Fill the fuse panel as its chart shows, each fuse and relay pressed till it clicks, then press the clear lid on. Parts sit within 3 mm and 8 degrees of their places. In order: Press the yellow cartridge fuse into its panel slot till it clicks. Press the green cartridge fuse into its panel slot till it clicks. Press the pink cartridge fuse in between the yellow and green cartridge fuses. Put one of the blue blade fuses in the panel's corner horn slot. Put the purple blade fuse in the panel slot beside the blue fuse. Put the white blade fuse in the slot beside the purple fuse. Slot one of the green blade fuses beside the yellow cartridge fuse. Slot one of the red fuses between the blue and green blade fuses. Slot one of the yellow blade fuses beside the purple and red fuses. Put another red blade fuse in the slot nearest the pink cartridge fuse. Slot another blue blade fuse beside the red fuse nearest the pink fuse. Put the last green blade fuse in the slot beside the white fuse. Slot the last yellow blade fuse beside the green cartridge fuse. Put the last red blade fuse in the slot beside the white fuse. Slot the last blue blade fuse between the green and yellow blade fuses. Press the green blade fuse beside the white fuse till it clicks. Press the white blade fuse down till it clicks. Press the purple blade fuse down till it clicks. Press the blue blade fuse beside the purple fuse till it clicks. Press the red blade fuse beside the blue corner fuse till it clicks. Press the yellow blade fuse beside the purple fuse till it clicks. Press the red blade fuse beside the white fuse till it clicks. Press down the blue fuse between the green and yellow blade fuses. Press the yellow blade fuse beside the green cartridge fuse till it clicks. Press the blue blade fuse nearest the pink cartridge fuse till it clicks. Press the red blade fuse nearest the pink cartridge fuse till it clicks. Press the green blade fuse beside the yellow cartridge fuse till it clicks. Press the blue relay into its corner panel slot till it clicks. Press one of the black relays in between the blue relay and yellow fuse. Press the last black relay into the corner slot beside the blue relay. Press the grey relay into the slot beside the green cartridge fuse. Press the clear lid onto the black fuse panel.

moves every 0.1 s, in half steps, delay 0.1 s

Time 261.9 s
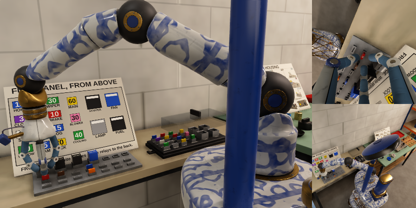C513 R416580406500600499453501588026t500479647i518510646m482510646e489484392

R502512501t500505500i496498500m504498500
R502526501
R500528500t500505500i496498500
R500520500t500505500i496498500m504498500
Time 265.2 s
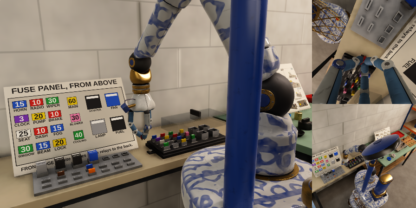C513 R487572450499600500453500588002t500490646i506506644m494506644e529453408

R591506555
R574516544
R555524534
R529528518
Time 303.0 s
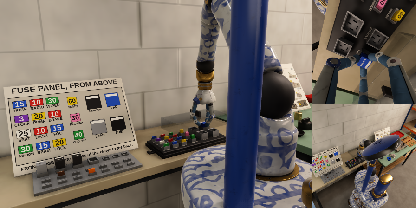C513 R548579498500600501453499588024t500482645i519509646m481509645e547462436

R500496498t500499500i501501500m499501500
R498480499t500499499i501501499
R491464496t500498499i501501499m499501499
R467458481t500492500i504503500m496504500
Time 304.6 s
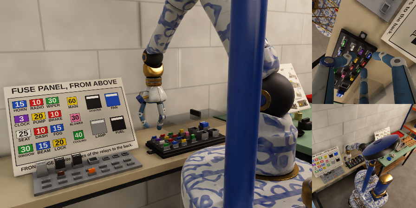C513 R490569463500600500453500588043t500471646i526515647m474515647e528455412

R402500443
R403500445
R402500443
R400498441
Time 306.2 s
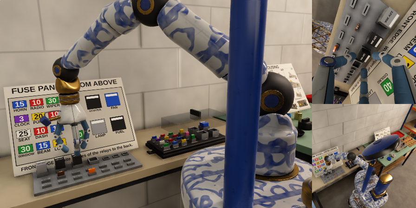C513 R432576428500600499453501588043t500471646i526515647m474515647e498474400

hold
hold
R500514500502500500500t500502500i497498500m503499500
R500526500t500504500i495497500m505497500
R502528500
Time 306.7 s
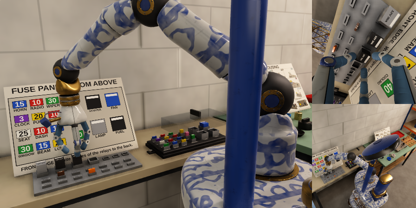C513 R432578428500600500453500588041t500472646i525514647m475514647e498475400

R502522500t500504501i495497500m504497500
Rt500504501i495497500m505497500
R500504500t500505500i499500500
Rt500506500m500500499
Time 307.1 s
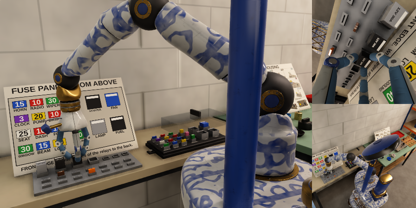C513 R432581428500600500453500588031t500477647i520511647m479511647e496476400

Rt500506499m500501499
Rt500503499i494497498m506497498
Rt500506497i487492495m514492495
Rt500507496i484490493m517491493
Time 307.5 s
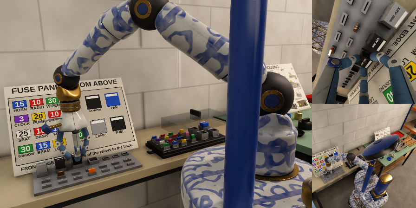C513 R432581428500600500453500588028t500481647i520512647m480511647e496476400

R500496500t500508496i485492493m515493493
R500480500i485494493
R504460501i485495493
R523440511
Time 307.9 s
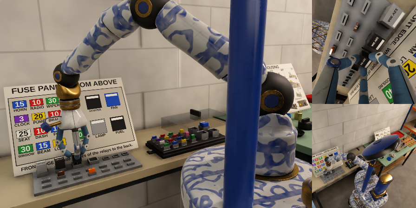C513 R432579428500600500453500588025t500481646i520510647m481510646e497476400

R543432525
R569446541t500508496i484494493m516494493
R590470553t500510496i482493492m517493492
R600488559t500511495i480492491m519492491
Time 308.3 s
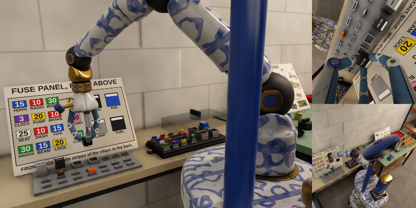C513 R442567435499600501452499588025t500482646i520510647m481510647e505467401

R602494560t500512495i479492490m520491490
R602498560498500499500
R602500560m520492490
R602500560
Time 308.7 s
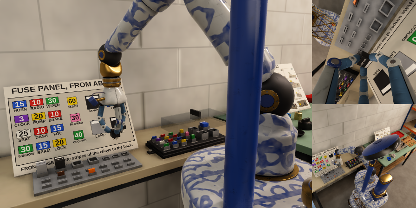C513 R464566447499600500452500588025t500482646i519510647m481510646e517459405

R600500559
R602500558
R600500559t500506497i484495493m515495494
R600500559t500508496i483494492m517494492
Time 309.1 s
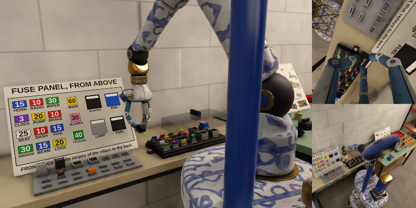C513 R485566460499600500452500588025t500482646i519511647m481510646e527455410

R602500558t500506497i484495493m516495493
R600498559t500508496i483494492m518494492
R602498558t500507497i484495493m516495493
R602500558
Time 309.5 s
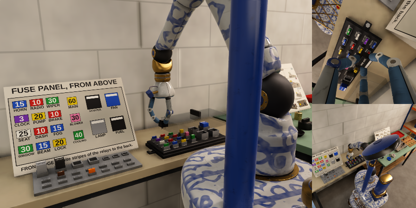C513 R506566473499600500452500588025t500482646i519511647m481510647e535453414

R600500559t500506497e521506528
R598504559e517508531
R593508554t500507497i483494492m517495492
R572520543
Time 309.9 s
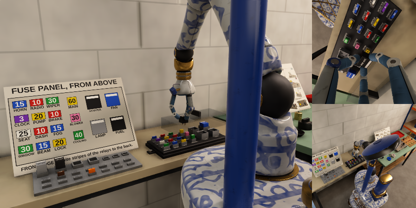C513 R529567487500600500452500588025t500482646i519511647m481510647e541455423

R548532528t500506498i484495493m517495493
R524534515t500508497i482494492m518495492
R509526504t500507497
R500514500t500506498i483495493m517495493
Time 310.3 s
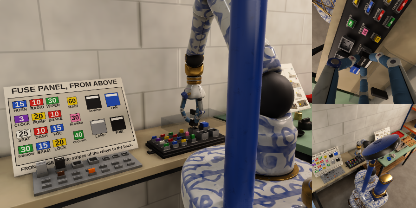C513 R536573491500600500452500588025t500482646i519511647m481510647e542458428

hold
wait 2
R500500498t500508496i481494491m519494491
R500504498t500512494i477492488m523492488
R500508500i476492488m524492488
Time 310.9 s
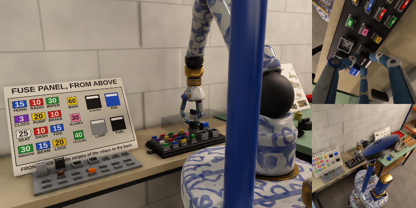C513 R536574491500600500452500588025t500482646i519511647m481510647e542458429

R500510500i476491487
R500510500
R500510500
R500510500m525492487
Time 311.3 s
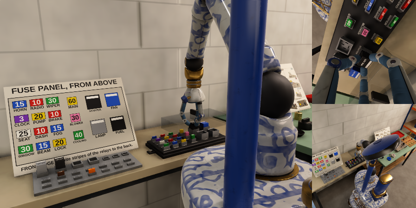C513 R536576491500600500452500588025t500483645i519511647m481511647e541459430

R500512500t500512494i475491486m526491486
R500514500t500514493i472489484m528489484
R500516500t500516492i470488482m530488482
R498518500t500517491i469487481m531487481
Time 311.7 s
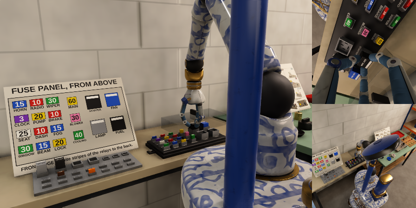C513 R536577491500600500452500588024t500483645i519511646m481511646e541460430

R498520500i469488482m531488482
R498524500t500518490i472484482m528484482
R500526500
R500524500
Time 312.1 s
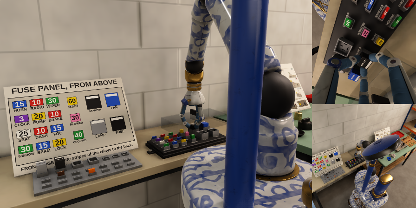C513 R536579491500600501452499588023t500483645i519510646m481510646e541460431

hold
hold
R500514500t500515493i478489489m522489489
R500504500t500505498i492496497m508496497
R500500500t500499500i500500501m500500501
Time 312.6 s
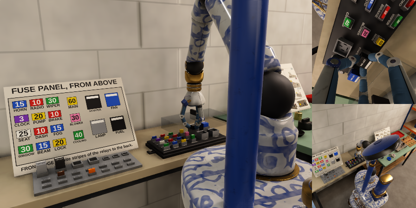C513 R536579491500600501452499588024t500482645i519509646m481509645e541460431

R500496500t500499500i501500500m499500500
R500480498t500499499i501501499m499501499
R493466496t500499499i501501499m499501499
R467458481t500494500i504503500m496503500
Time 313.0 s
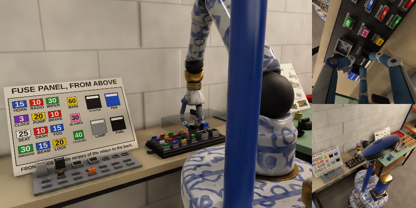C513 R536577491500600500452500588029t500480645i521510646m479509646e541459430

R440462465t500492501i504504501m496504501
R419474451i504504501m496504501
R407488446t500496501
R403498445m499502500
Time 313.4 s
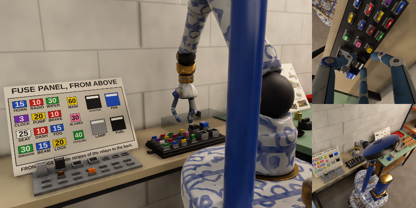C513 R525570484500600500452500588039t500473646i524513646m476513646e539455422

R402500443t500498501
R403500445
R402500443
R402500443
